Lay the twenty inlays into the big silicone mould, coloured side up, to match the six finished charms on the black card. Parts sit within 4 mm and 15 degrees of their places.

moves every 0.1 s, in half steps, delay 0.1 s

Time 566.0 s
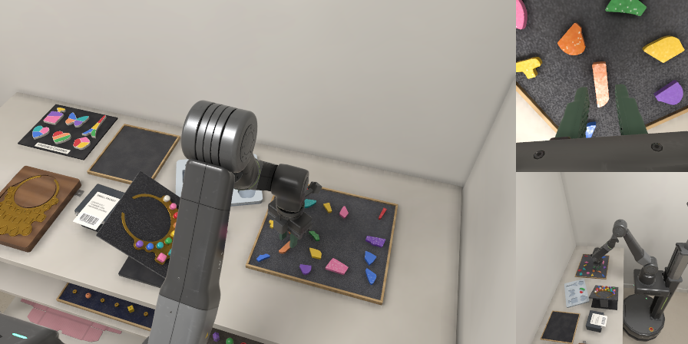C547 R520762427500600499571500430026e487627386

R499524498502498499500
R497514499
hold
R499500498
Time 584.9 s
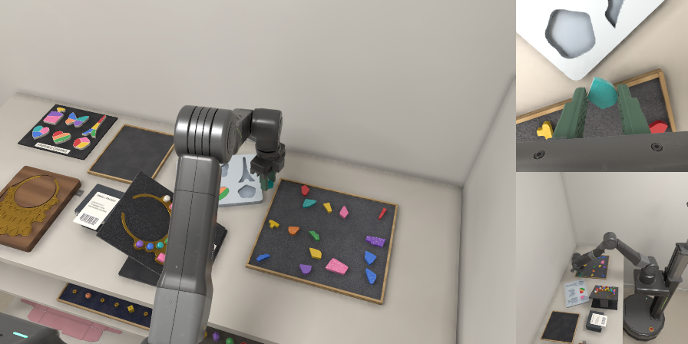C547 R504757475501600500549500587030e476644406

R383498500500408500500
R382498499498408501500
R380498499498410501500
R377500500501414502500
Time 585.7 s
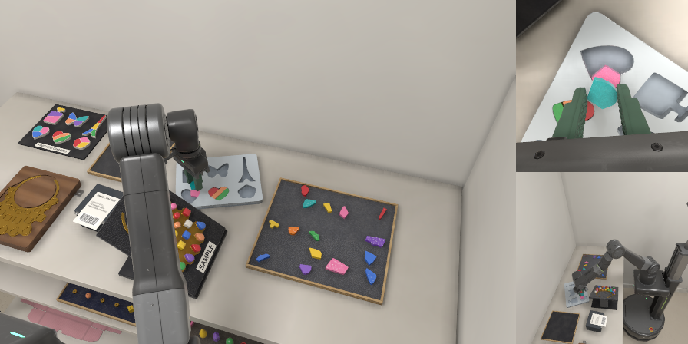C547 R453758476501600500433501574030e447642404

R487528498
R501516497
hold
hold
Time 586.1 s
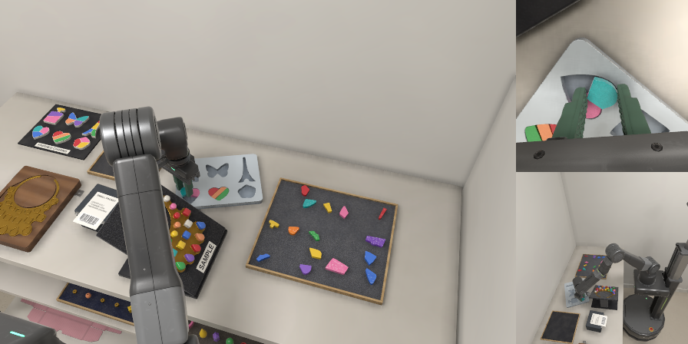C547 R445765476501600499423501564030e444645406

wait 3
R504496499
hold
R503498497
hold
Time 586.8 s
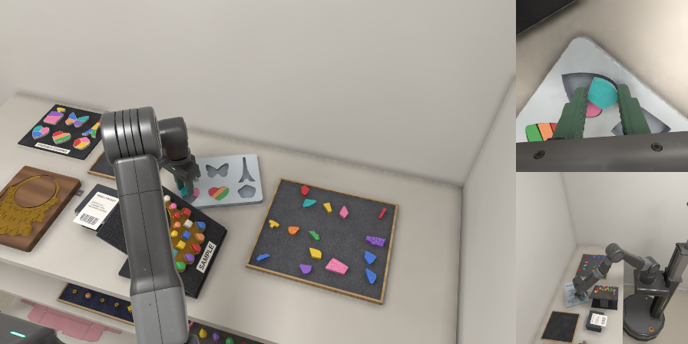C547 R446765476501600500424501564030e444645406

hold
R501498497501500502500
hold
hold
hold
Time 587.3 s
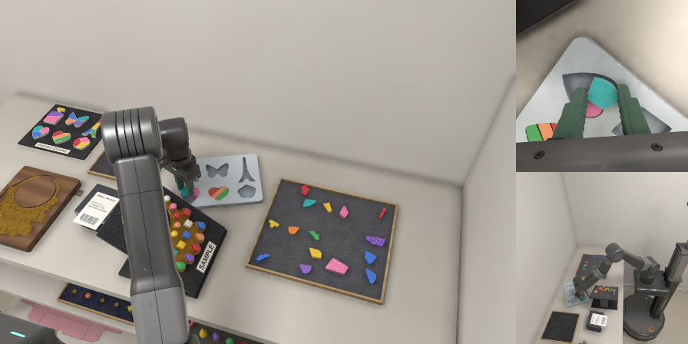C547 R446765476500600500424500564030e444645406

R499498498
hold
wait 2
R501506497
R501512497
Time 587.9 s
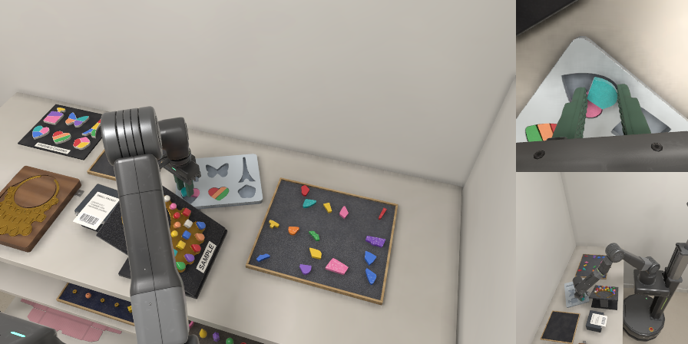C547 R446765476500600500424500564030e444645406

R500508500500502500500
R500502500500504500500
R499498498500504500500
hold
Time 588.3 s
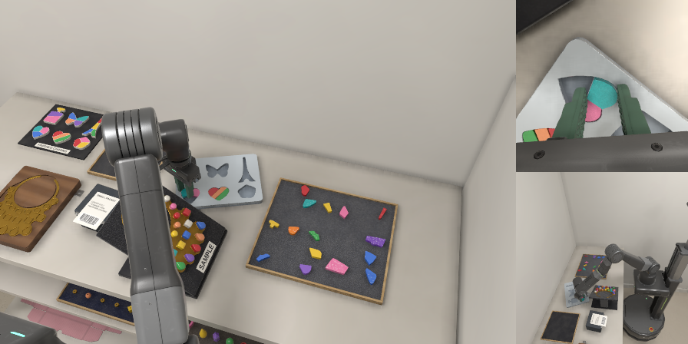C547 R446767476500600500424500566030e444646407

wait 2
R502498499500500500510
R502498499500500500509
hold
R501500497
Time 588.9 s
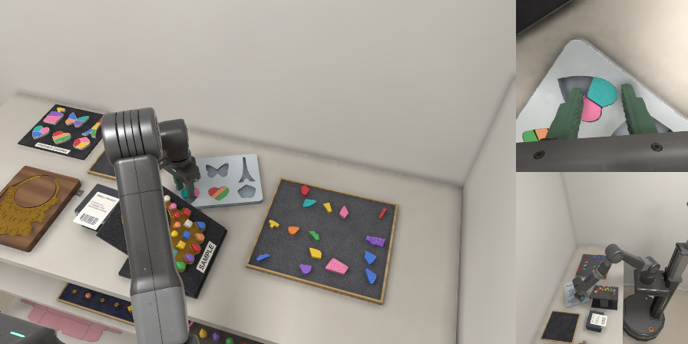C547 R446767476500600499425501566040e444646407

hold
hold
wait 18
R501494497500500500503
R503478497
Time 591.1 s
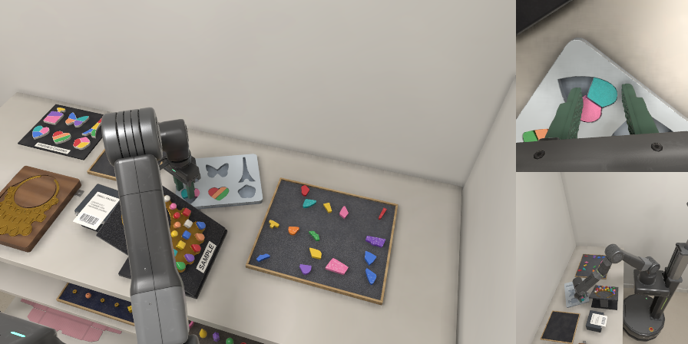C547 R445767476500600499425501566039e444647407

R513462494502502499500
R549452476502510499500
R588452458502520499500
R611460451504534499500
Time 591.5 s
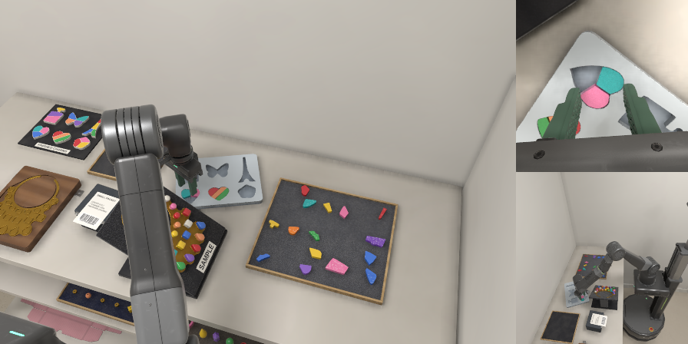C547 R450760474501600500427501569042e447641404

R620470446503544497500
R621478446503552495500
R623482443502558493500
R623486443500562494500
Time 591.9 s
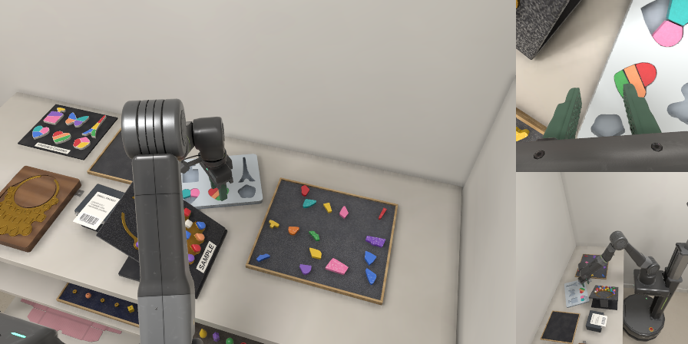C547 R476753463503600502453499588042e460631396

R625488443500566494500
R625490443500568492500
R625492443499570490500
R623494443499570490500
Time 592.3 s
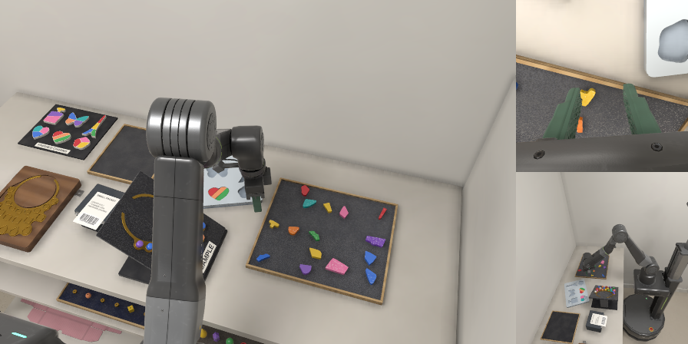C547 R503751451508600500501500600042e473627390

R622496441498570492500
R622500441496568493500
R622502441496566493500
R620504442496562493500
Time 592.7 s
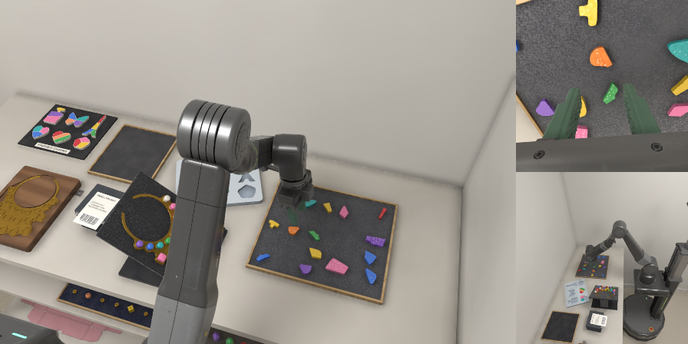C547 R530750438512599492552500585042e486628388

R620506440496558495500
R618512443494552495500
R615518444495544497500
R597524454497532497500
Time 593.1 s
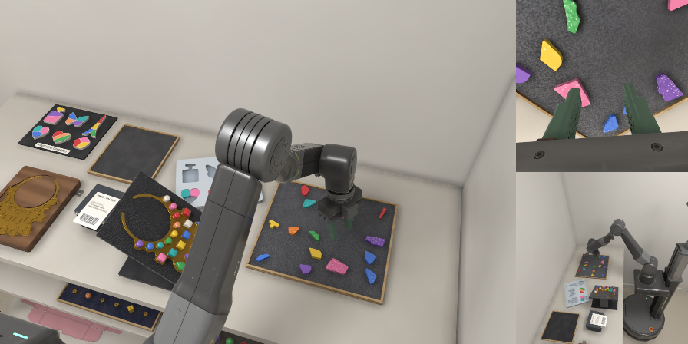C547 R554752427510598485581500558042e502633386

R576526462499520496500
R544526478499508498500
R518524490
R503512497499500498500
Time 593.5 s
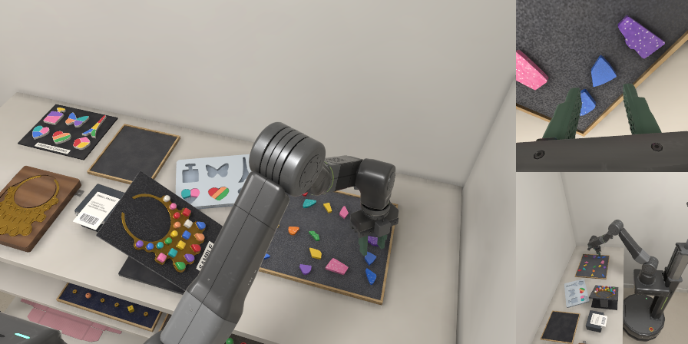C547 R575758417508598481592500539042e514641386

hold
R497498499
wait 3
R496498499
R494498500
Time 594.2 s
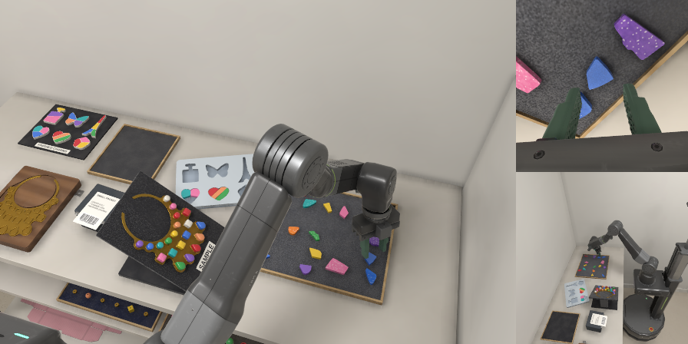C547 R575760417508598481592500539042e515642386

hold
hold
hold
R498506501
R497516499
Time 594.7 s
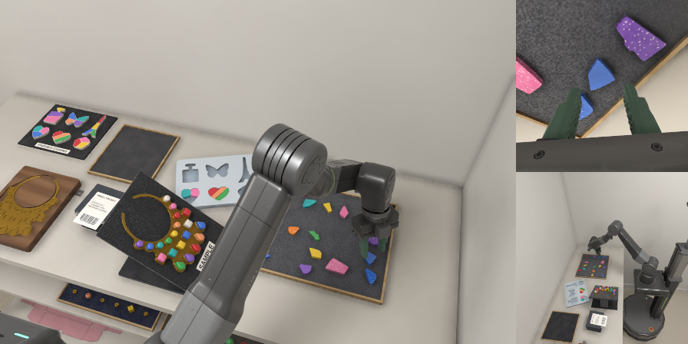C547 R575760417508598481592500539042e515642386

R497524499
R497526499
R497522499
R497514499
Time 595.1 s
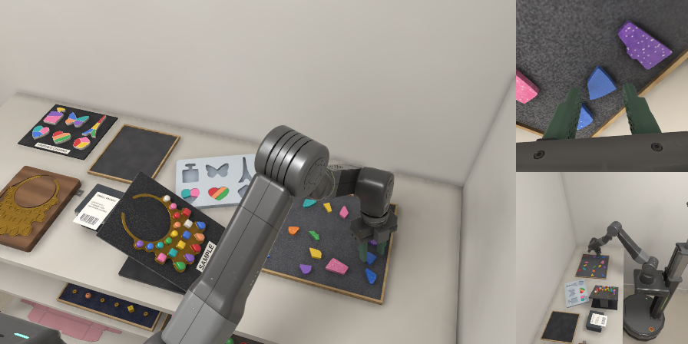C547 R575764417508598481592500539042e516644388

hold
R499500498
R499498498500500500484
hold
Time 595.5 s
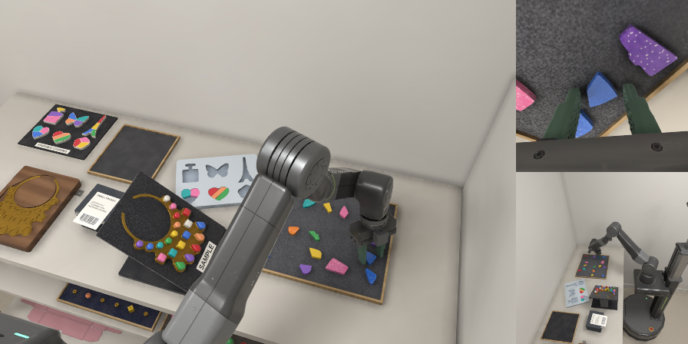C547 R575767417508598481592500539042e517646389

hold
hold
hold
hold
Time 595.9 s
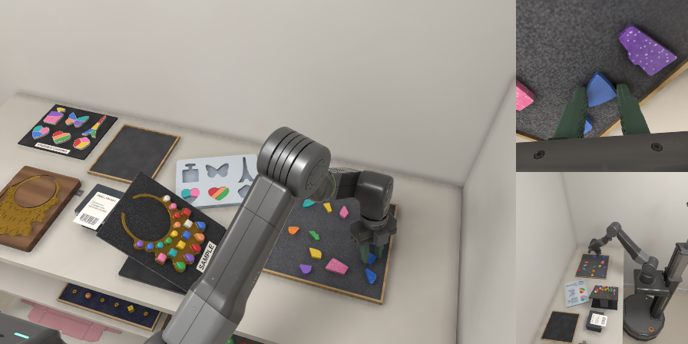C547 R575767417508598481592500539029e517646389

R497498499500500500496
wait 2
R498480501
R490460503500504500500
R455452516500512500500
R415456530500522500500
R390472542500530500500
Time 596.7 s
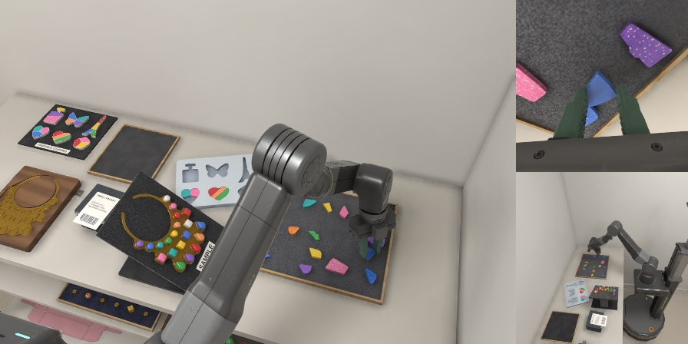C547 R571761419507598481594500535029e513641387

R381490547500536500500
R377498548500540500500
R377498548501544502500
R377498548501548502500
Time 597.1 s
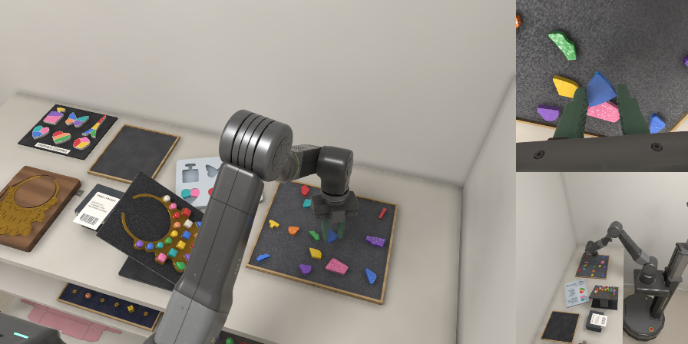C547 R546757429503598479600499509029e499636391

R377500548501550502500
R375500549501552502500
R375498551501552502500
R377498550501552502500
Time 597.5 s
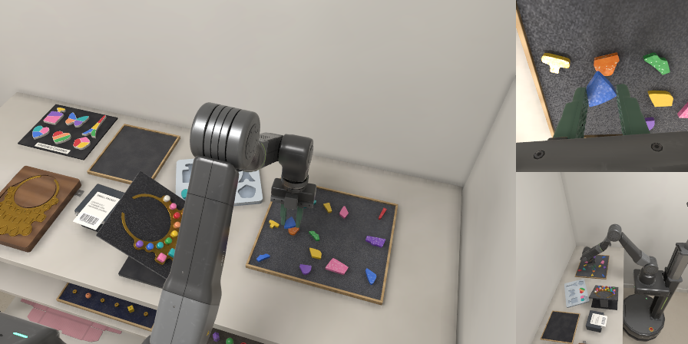C547 R522757439496598480597499477029e486635396

R377498550500552500500
R377500550500550500500
R377500550503550501500
R380498552503548501500
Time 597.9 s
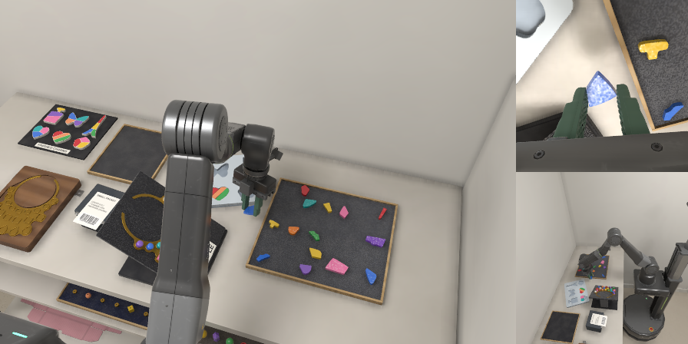C547 R495757450488598482581499441029e473636399

R380498552501544502500
R379502550501538502500
R385506548501532502500
R404516540503526501500
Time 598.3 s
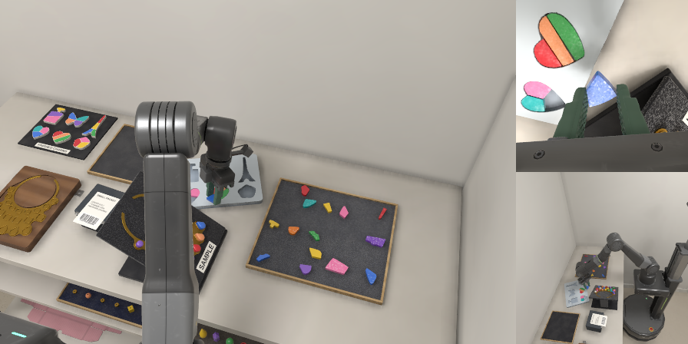C547 R465757463483598488553499415029e460638402

R430530530503518501500
R465534515
R490528503500502500500
R501514497
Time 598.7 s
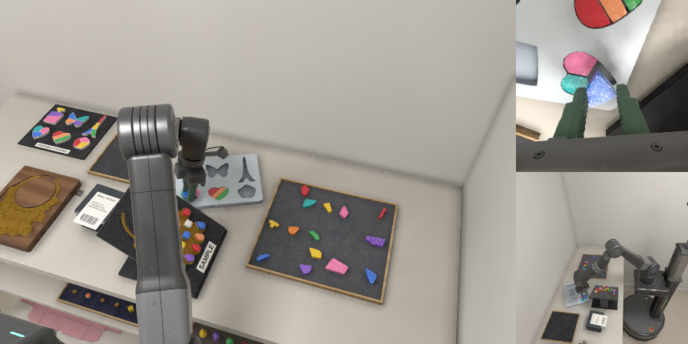C547 R449762470481598491541500409029e452643406

hold
hold
hold
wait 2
R505498496
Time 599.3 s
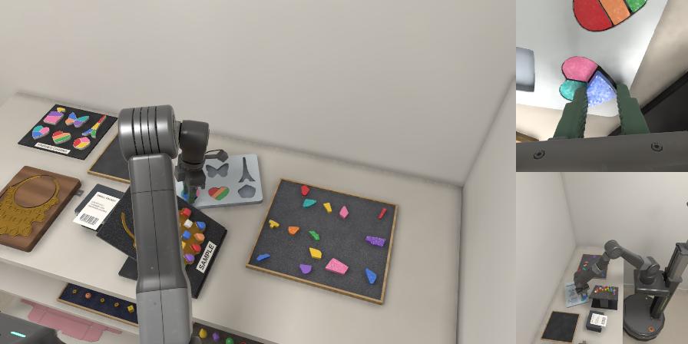C547 R448765470481598491540500409029e452644407

hold
hold
hold
R501504497
R501508497
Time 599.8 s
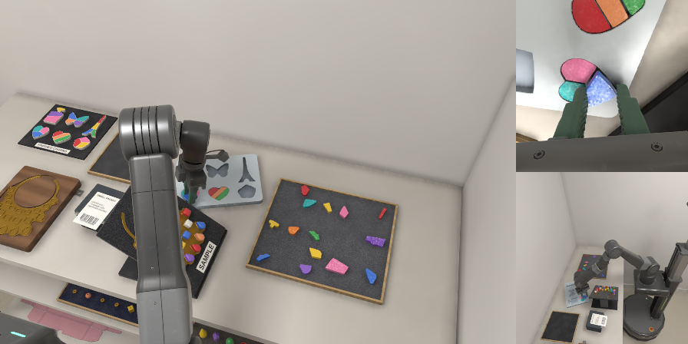C547 R449765469481598491540500409029e452644407

hold
hold
hold
R502498499500500500510
R502500499500500500509
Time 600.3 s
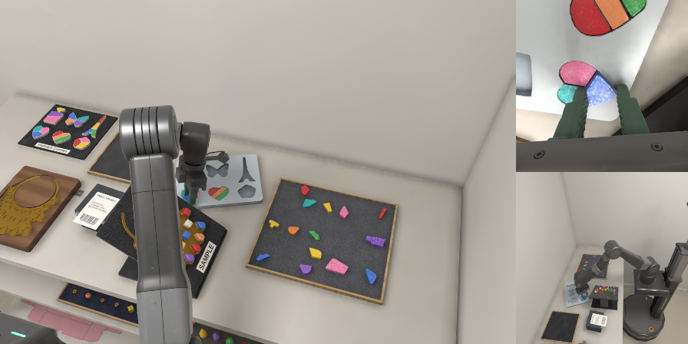C547 R449766469481598491540500409029e452645407

hold
hold
hold
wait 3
R501478497
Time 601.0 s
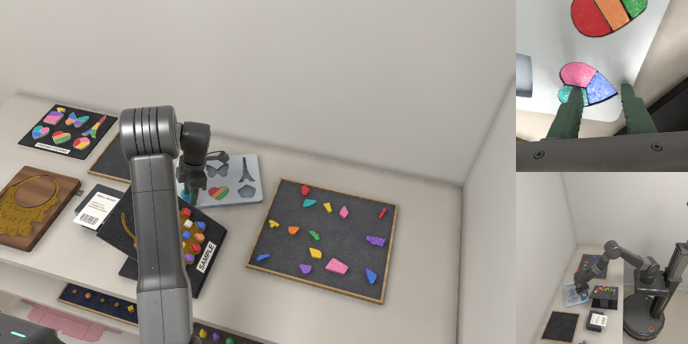C547 R449767470481598491540500409038e452645408

R512460498502496499500
R555458502503482497500
R600468505503468495500
R628480507505456494500
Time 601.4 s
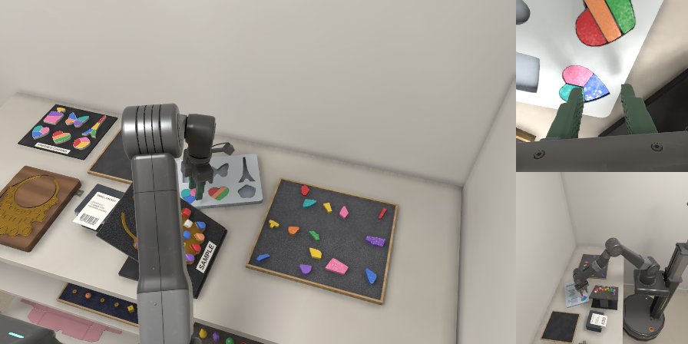C547 R457759470484598491549500413038e455642405

R636492508506448494500
R639500509508442491500
R639500510508438491500
R637498510510436493500
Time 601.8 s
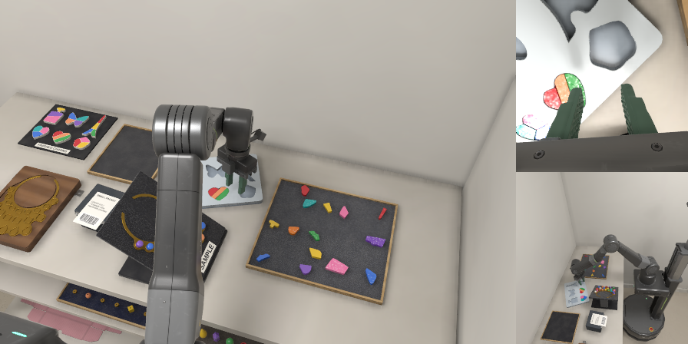C547 R487758473492599491580501440038e468644407

R638498512511438495500
R636498513511442495500
R631500510509448495500
R614502509508460498500
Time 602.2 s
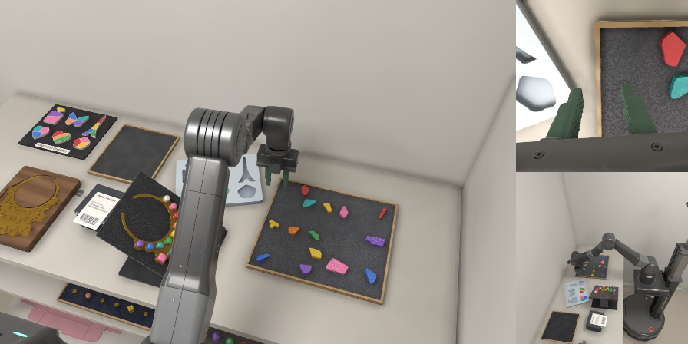C547 R517758476499600496598501481038e482648408

R592504507506472498500
R560508505504482499500
R532510503502492499500
R511506501
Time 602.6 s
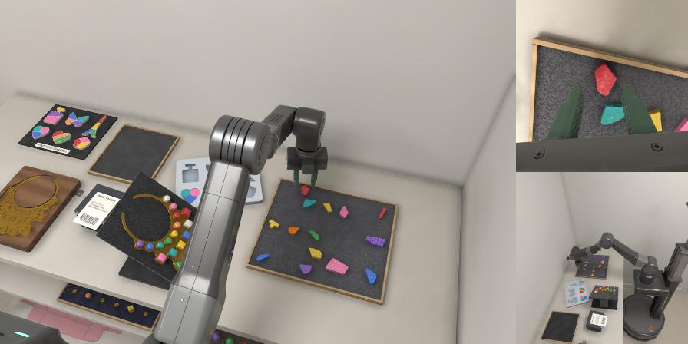C547 R535760477499600500600501500038e493654409

hold
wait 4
R497498499
R496498499
hold
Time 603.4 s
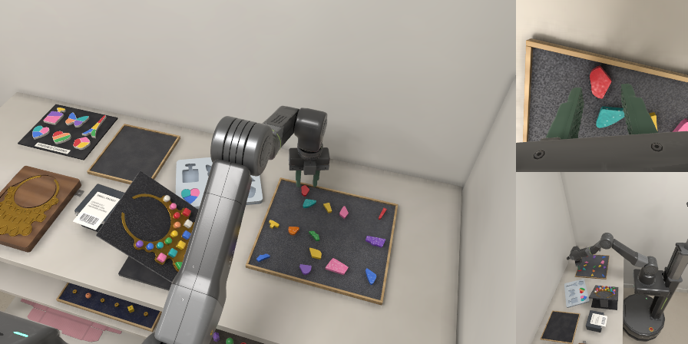C547 R536760477500600500600500500038e494655409

hold
hold
R499506498
R499516498500498500500
R499524498
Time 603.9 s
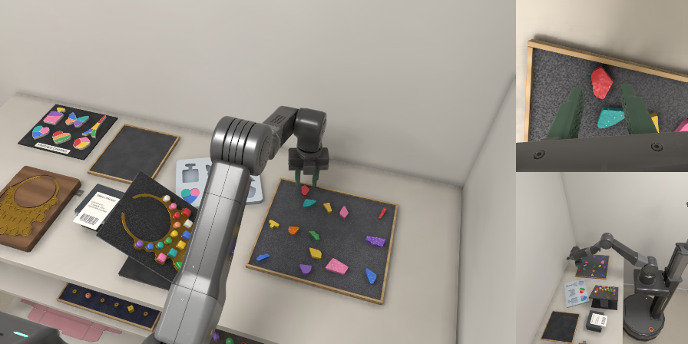C547 R535761478500600500600500500038e494655409

R499528498
R499522498
R500512500
R500504500
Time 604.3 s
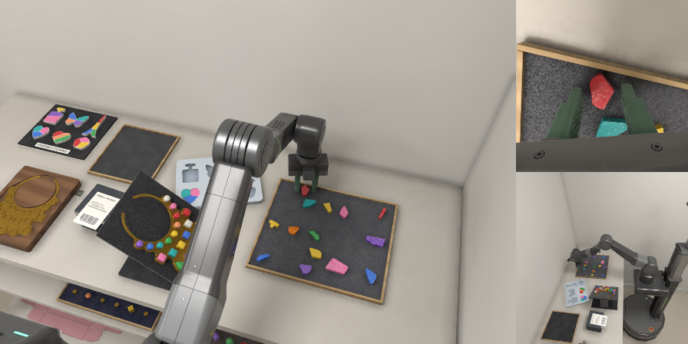C547 R536767477500600500600500501038e494658411

R499500498
R499498498502500499482
hold
hold
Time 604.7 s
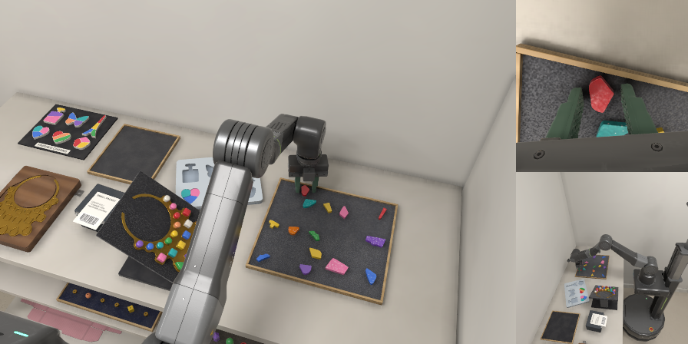C547 R536767478500600500600500501038e494659411

hold
hold
hold
R497480497500498500495
R491462497500496500500
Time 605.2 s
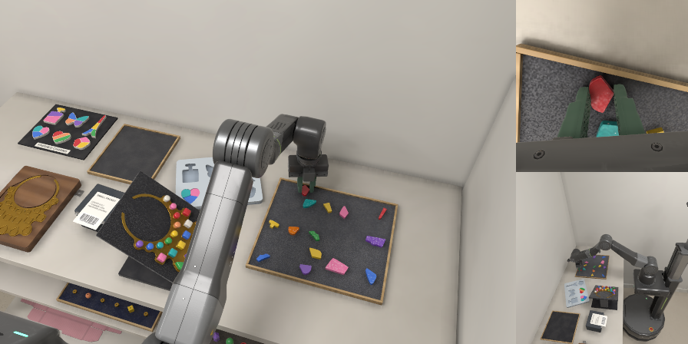C547 R536767478500600500600500501023e494658411

R455452497500490500500
R415456497500480500500
R388472495499470498500
R377488494500466500500
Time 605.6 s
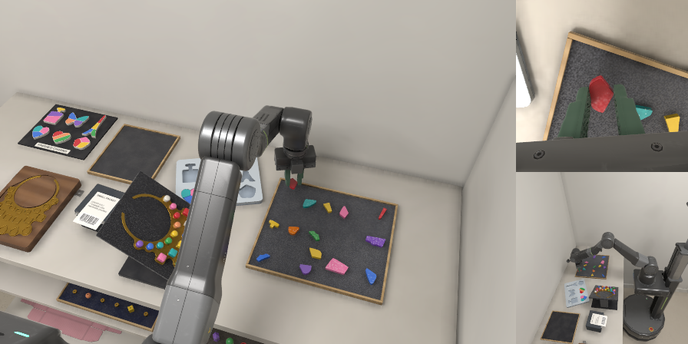C547 R526759477500600501600500510023e488650408

R373498495501466502500
R379504493498468501500
R400518493500474500500
R425532496501484502500
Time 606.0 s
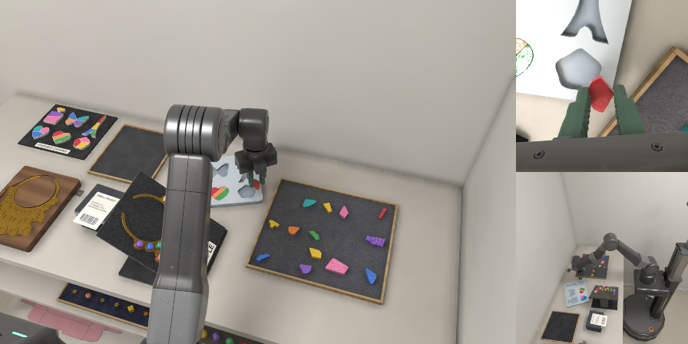C547 R496758476501600500593500537023e473644406

R461534497501492502500
R489528497
R499514498
hold
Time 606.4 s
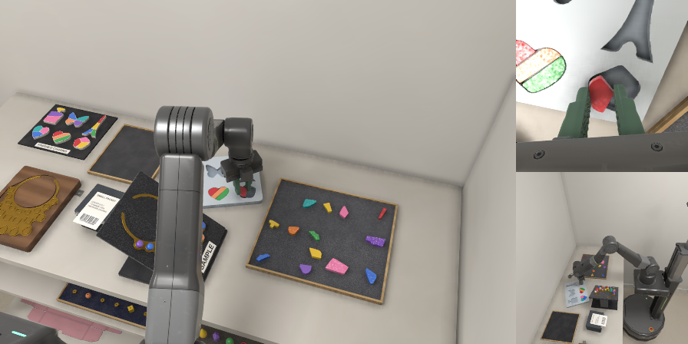C547 R489765476500600500591500542023e468646408

hold
R501498497
hold
hold
R501498497
R503498497
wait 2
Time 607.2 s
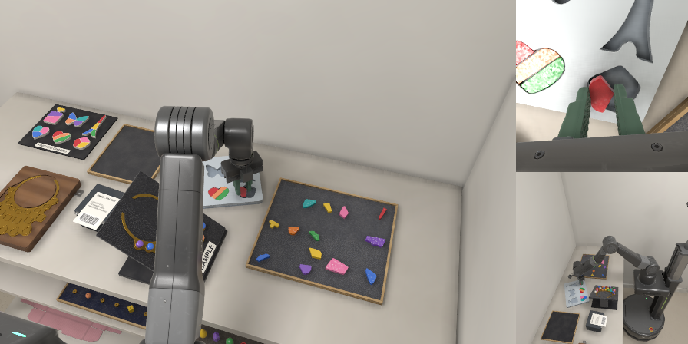C547 R489765476500600500591500542023e468646409

hold
R500504500
R499510498
R497508497
hold
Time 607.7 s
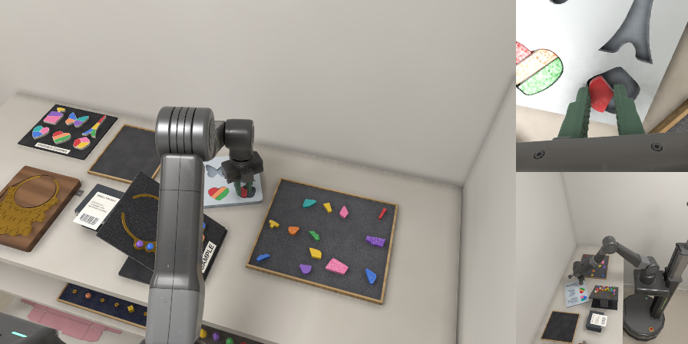C547 R489767476500600500591500542023e468647409

R497498499
hold
R499498498
hold
R499498498500500500510
R499498498500500500509
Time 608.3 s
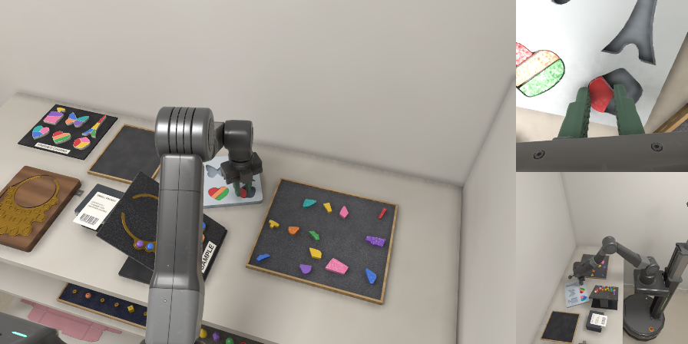C547 R489767476500600500591500542023e468647409

hold
hold
hold
hold
hold
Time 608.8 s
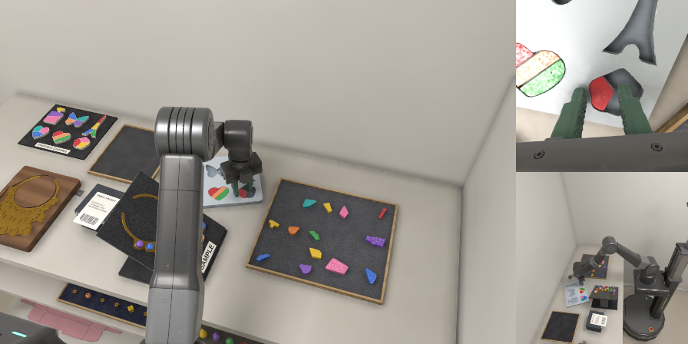C547 R488767476500600500591500542032e468647409

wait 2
R501482497500502500500
R509464495500504500503
R544458486500514500500
R583464477500526500500
R606478470500536500500
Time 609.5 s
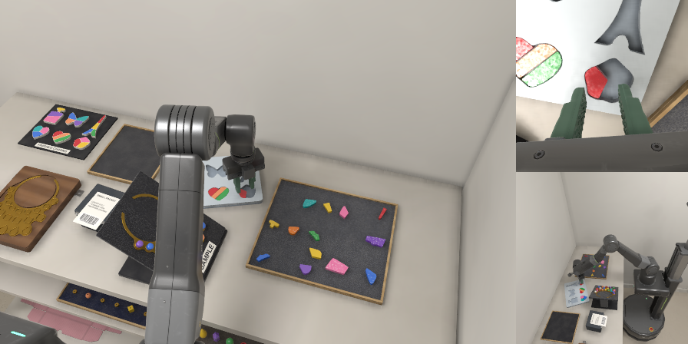C547 R492761475500600500593500537032e470643406

R615490467500542500500
R617498466500548500500
R617500466500550500500
R615500467500550500500
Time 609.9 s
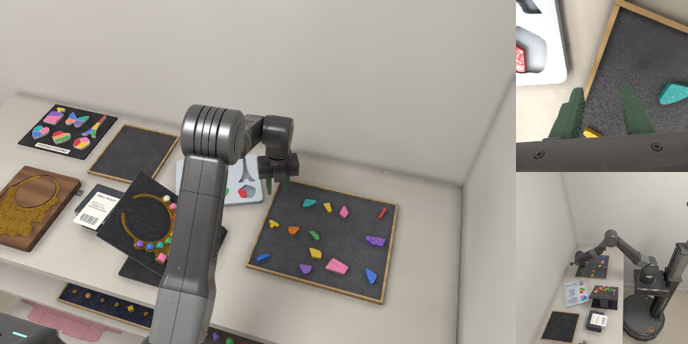C547 R517758468500600500600500506035e484642403

R615498467499550498500
R615498467499546498500
R611500468500542500500
R598500472500534500500
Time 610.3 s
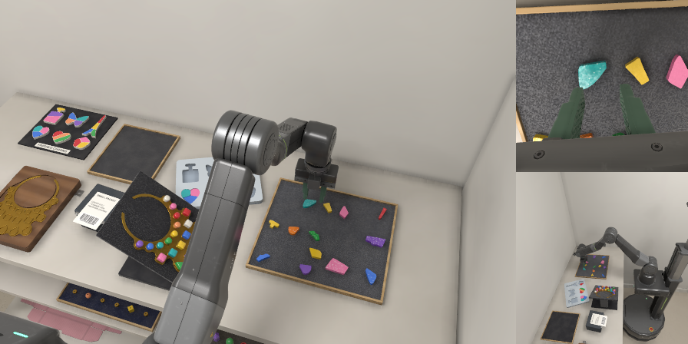C547 R543758461500600500595500469035e498646401

R579502478499522498500
R552506486499512498500
R526510490500506500500
R509506495
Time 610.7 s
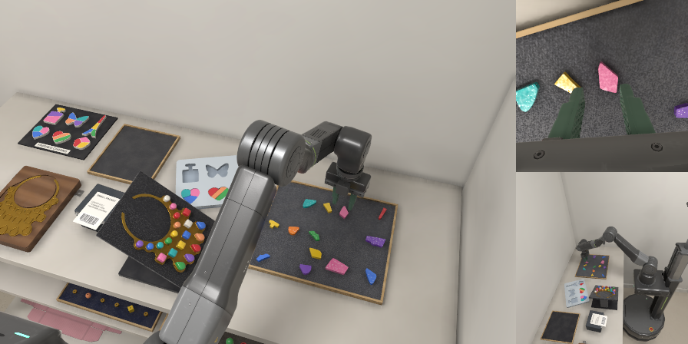C547 R561759456500600500588500452035e508650399

hold
hold
hold
hold
R496498499
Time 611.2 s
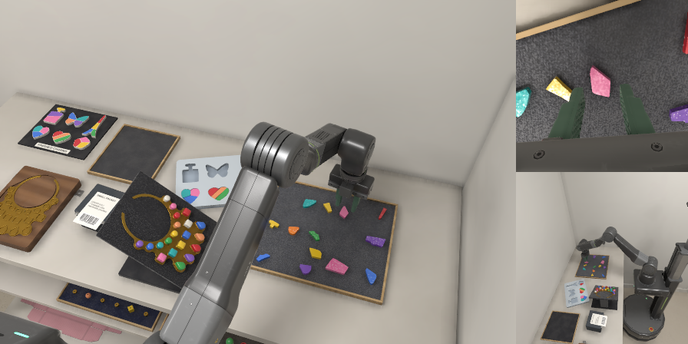C547 R562760456500600500587500451035e509651399

R494498500
hold
hold
hold
R499504498
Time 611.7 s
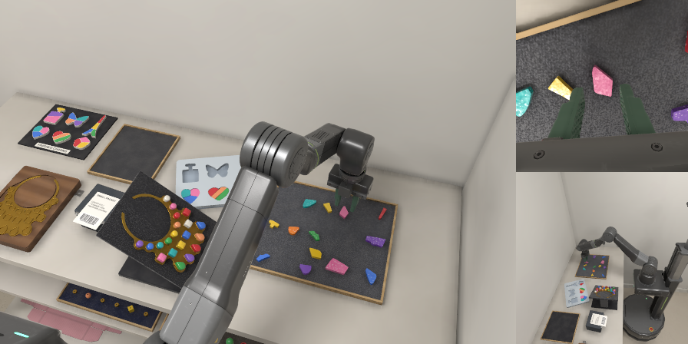C547 R562760456500600500587500451035e509651399

R499514498
R499524498
R497528499
R497522499
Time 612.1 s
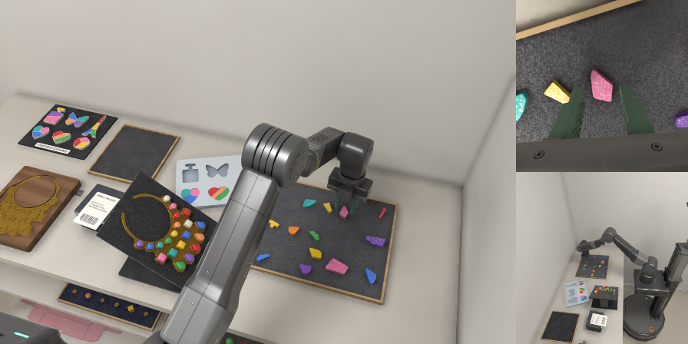C547 R562764456499600500587500451035e509653400

R497512499
R499504498
hold
R499498498499502498483
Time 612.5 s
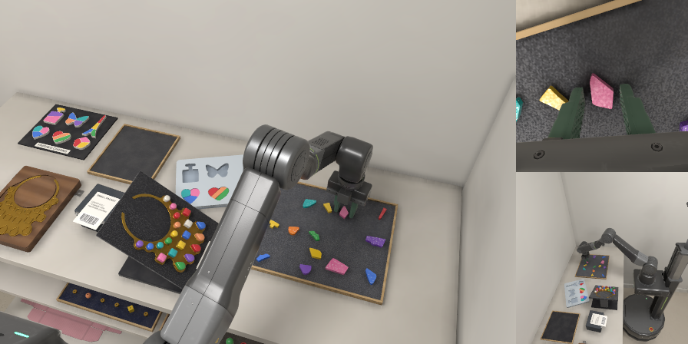C547 R562767456499600500587500451035e510655401

R497498499
hold
hold
hold
